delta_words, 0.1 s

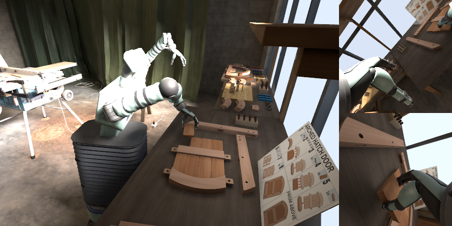R 125 566 999, -6 90 -43, 99 -1 -14, 53, tips 13 6 105, 18 72 105, 3 73 105. L 65 295 1474, 0 100 0, -93 0 37, 81, tips 13 10 103, 18 -89 104, 3 -90 105. Base. Camera 641, 1 43 90, 100 -1 0

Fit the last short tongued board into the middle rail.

R left 13 down 11 away 11 cw 4 close 15t501531493i499479497m500489498 L near 1 B500500500
